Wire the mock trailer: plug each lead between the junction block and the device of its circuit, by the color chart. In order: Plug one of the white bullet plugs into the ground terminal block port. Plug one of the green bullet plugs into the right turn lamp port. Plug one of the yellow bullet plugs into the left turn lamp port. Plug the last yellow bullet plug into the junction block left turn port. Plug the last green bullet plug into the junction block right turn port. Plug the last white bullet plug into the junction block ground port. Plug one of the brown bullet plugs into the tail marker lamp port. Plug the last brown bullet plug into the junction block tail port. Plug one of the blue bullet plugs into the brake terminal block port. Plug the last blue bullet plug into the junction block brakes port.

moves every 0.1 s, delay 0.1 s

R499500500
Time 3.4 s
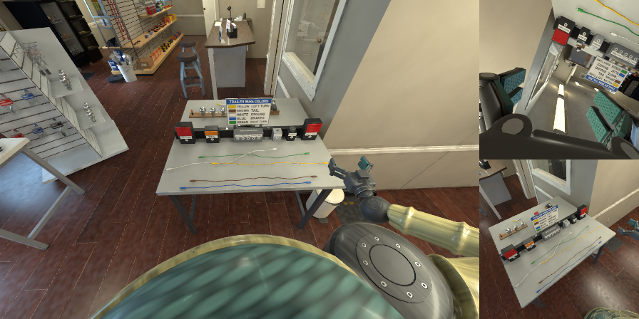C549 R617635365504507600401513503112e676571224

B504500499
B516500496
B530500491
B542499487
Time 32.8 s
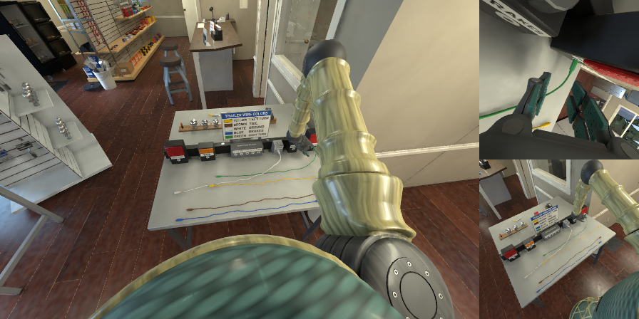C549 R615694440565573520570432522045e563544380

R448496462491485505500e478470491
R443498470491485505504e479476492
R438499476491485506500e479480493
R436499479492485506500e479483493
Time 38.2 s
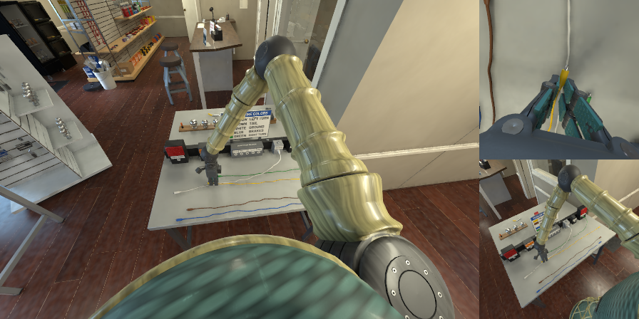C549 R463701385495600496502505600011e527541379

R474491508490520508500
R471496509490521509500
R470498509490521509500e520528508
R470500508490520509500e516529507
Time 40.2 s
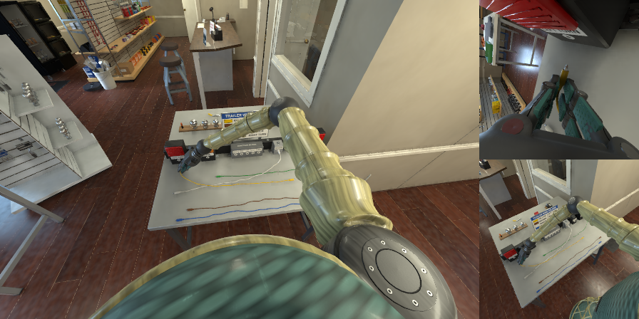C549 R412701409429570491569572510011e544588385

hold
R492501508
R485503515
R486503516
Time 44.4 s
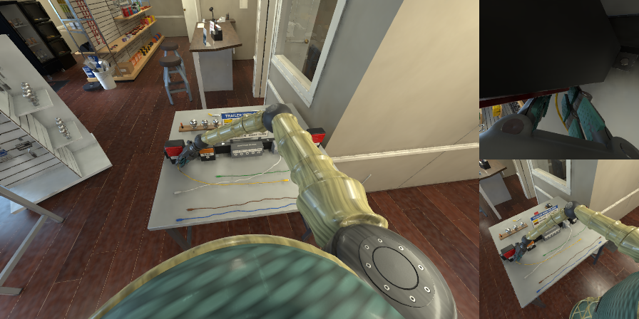C549 R408700422429569491569572509025e539594384

R542480482496511494514
R548484474494514493500
R551491469493516492516
R555496473493517491500
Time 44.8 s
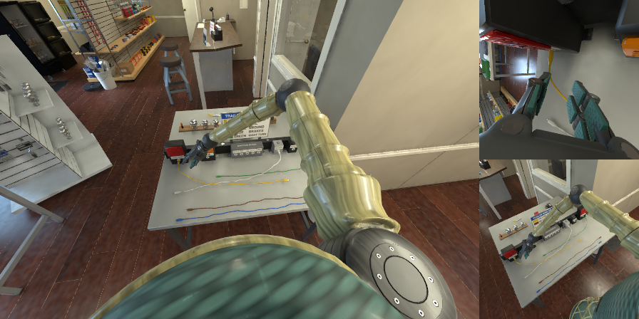C549 R427692413433575499574566491045e549572386

R558497481494516491508
R561499488494516492500
R562500493493517492500
R563500495493517491500
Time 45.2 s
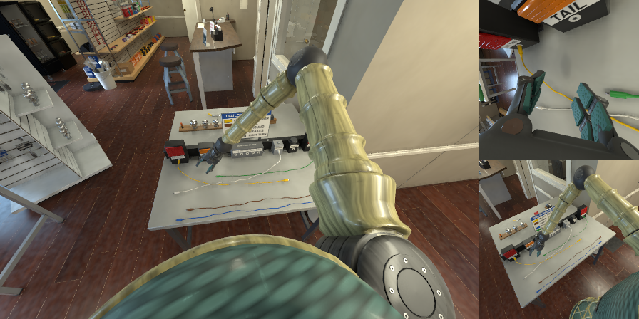C549 R452691405443582507576556466061e553548382

R562500495493516491500
R561500495493516491500
R562500495494517491500
R562500495494517491500
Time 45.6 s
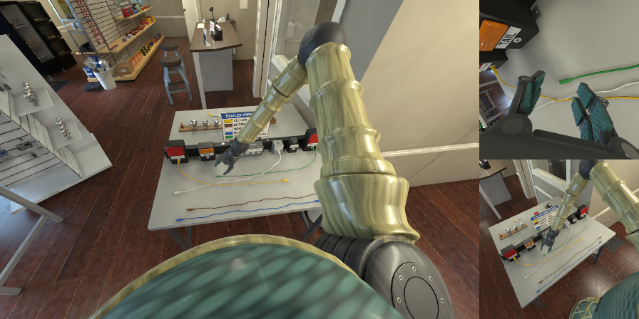C549 R480691403456589511570542443061e557534378

R562500495494516491500
R562500495494516491500
R562500495493517491500
R562500495493517492500
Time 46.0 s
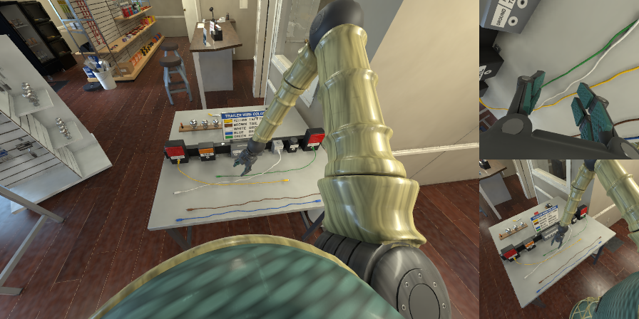C549 R507691401470595512557528423061e560524374

R562500495494517492500
R562500495494517491500
R561500495494516491500
R561502494494516491500
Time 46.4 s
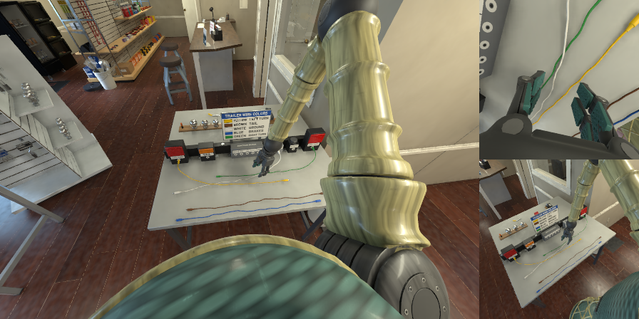C549 R534691398483598509538515409061e562518370

R561504494494517491500
R556509494494516492500
R548514494495513493500e496512507
R534515495496508495500e500514507
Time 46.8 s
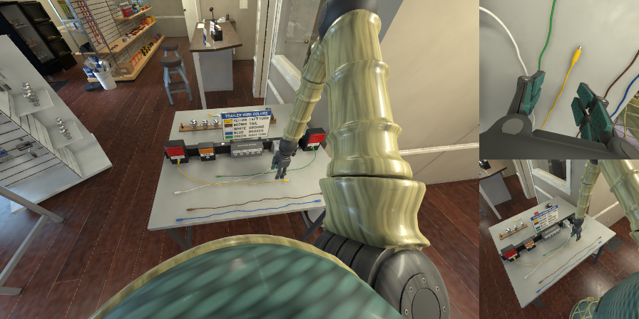C549 R560694395496600502516503401061e562517370

R520511498498504497500e501511505
R509505498e499505503
Re498502501
hold
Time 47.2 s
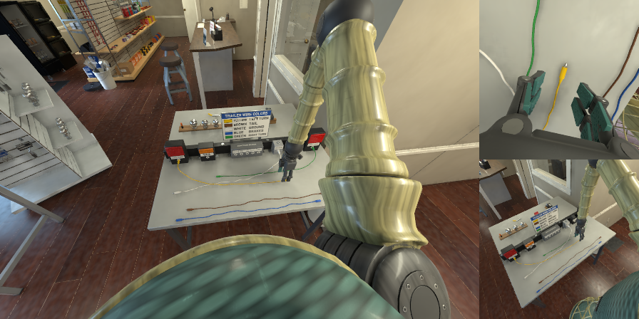C549 R568698394499600500510500401061e563522372

hold
R500508500500500499467
R499517499
R499522499
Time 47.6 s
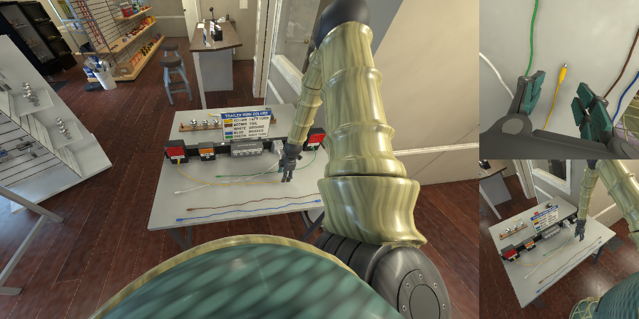C549 R568701394500600500511500401054e562523373

R499522499
R499518499
R500512499
R500505499
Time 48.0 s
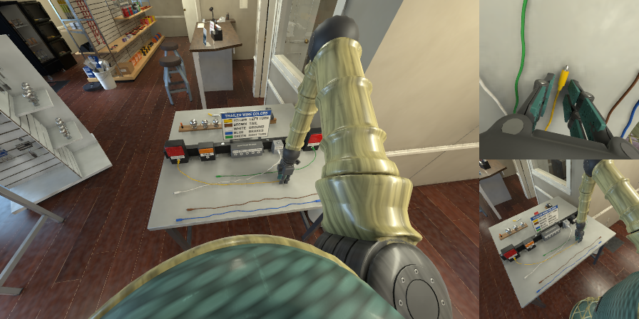C549 R567709394500600500511500401028e562531376

R499501500
hold
hold
R499501500501500500490
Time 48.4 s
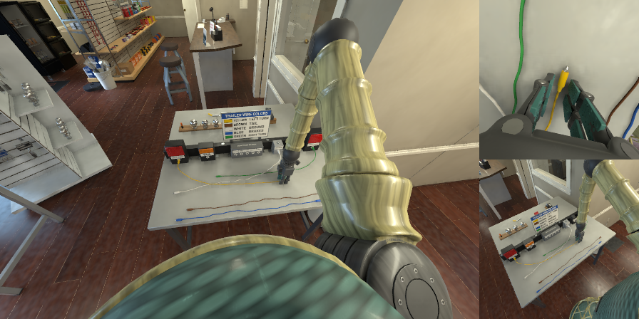C549 R568710394500600500511500401028e563532377

R499501500501500500490
R499501500500500500473
hold
hold
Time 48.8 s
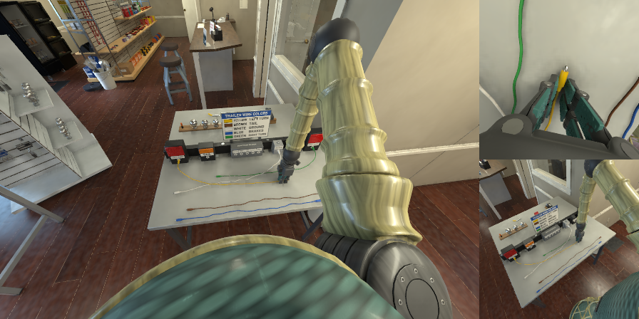C549 R567710394500600500511500401011e564532377

hold
hold
hold
R499491500500498500500
R499481500500494500500
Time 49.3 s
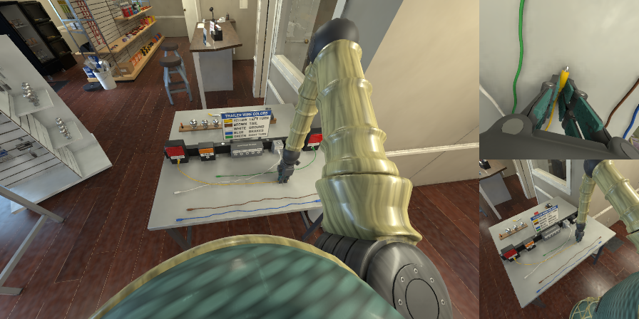C549 R567710394500600500510500401011e563532377

R497473501500487500500
R493470502500480500500
R484474506500477499500
R476480512500475499500
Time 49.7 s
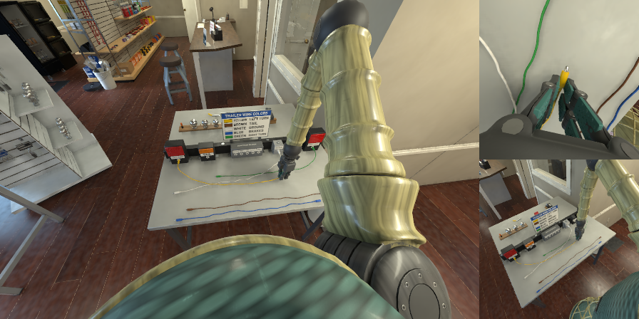C549 R566700394500600500530500404011e563523373

R471489514499475500500
R470495515500475500500e486498500
R470498515500475500500
R469499515500475500500
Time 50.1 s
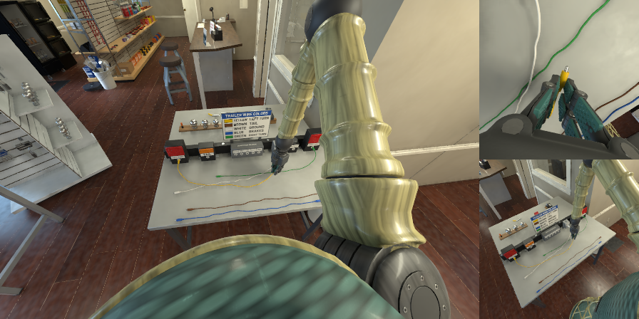C549 R554694400500600500563500423011e555519371

R468499515500475500500
R468499515500475500500
R469498515500475500500
R469499516501475501500
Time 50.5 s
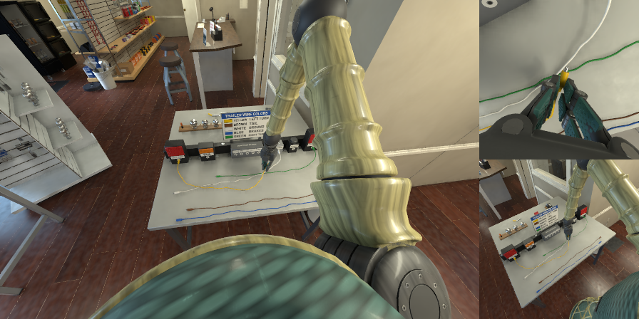C549 R540694407501600500588499453011e547520372

R471501518500475501500
R473502520500475500500
R476502522500477500500
R480503521500479500500
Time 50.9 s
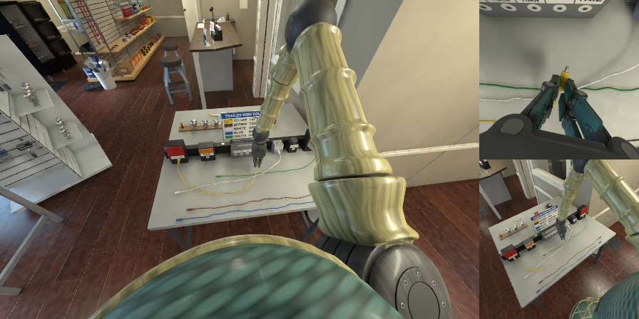C549 R527694415500600500599500490011e544524374

R486503517501486500500e506513506
R491503513501493501500e505509504
R496502507e502505502
Re500502501
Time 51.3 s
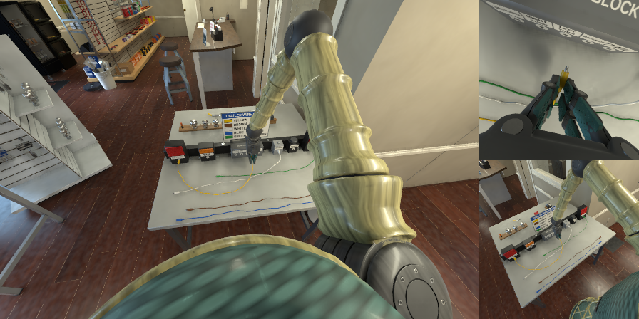C549 R521696423500600500599500512011e545529376

hold
R499499499
R499499499500500499500
hold
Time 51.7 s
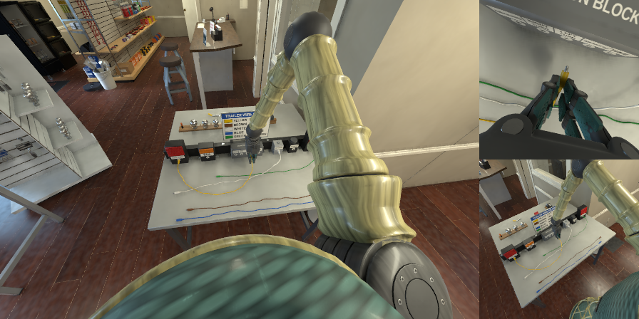C549 R521696424499600500599501513011e545530376

R497504504
R493511510
R490514514
R491512516
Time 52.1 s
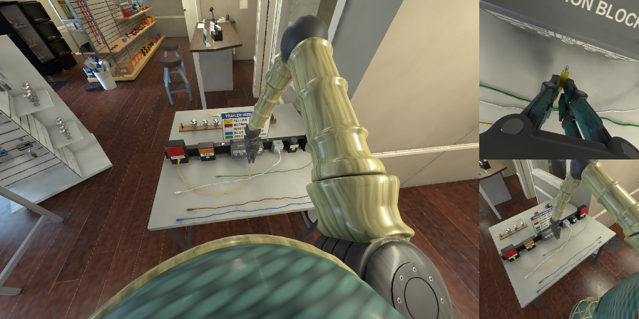C549 R519698426500600500599500513011e543532378

R494507514
R497502510
R498500508
R498499508
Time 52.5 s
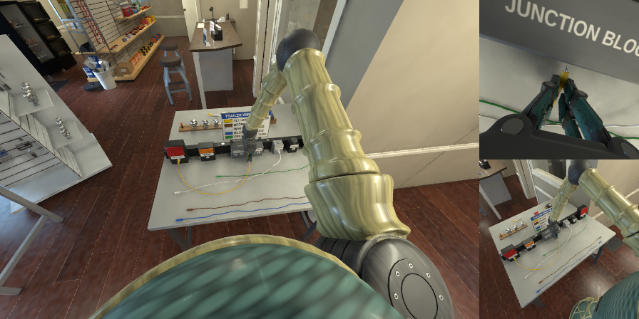C549 R516702432500600500599500513011e542538379

R498500508
R498499508
R498499509
R498499512
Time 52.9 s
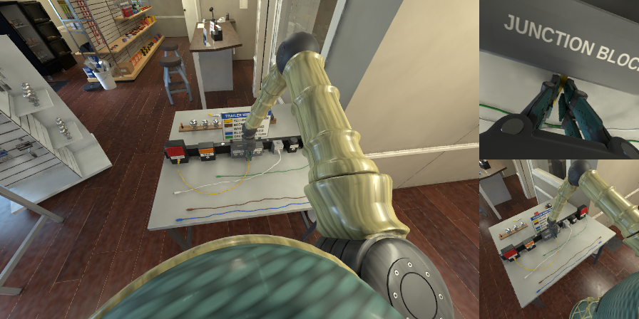C549 R516702435500600499599500513011e542540380

R498499511e506503501
Re505502501
hold
hold
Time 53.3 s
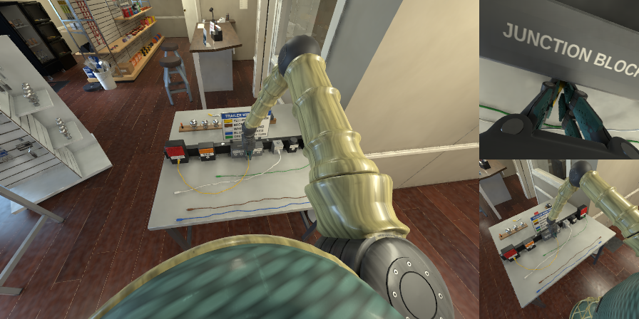C549 R516702437501600498599499513011e544542381

hold
R499499503
R500499499
R500499498
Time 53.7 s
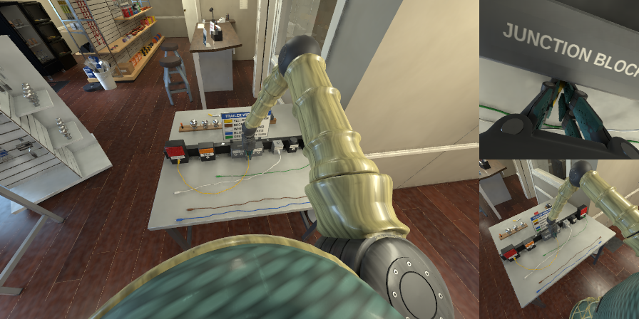C549 R516702436501600499599500513011e544541381

hold
hold
hold
hold
R499499499500499500511
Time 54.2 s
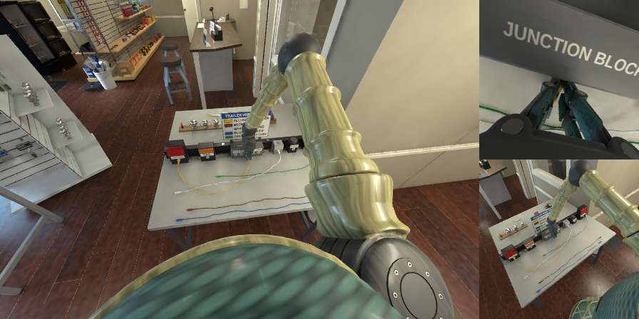C549 R516702436500600500599500513011e544540380

R499500500
hold
hold
hold
R497489496
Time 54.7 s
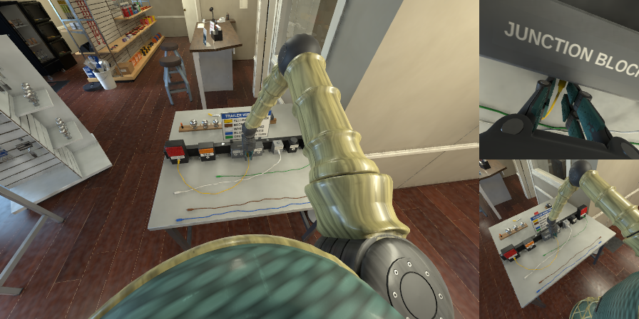C549 R516702436500600500599500513022e544541380

R494479492500499500500
R488479488500490500500
R482486484500481500506
R478492483500477500500
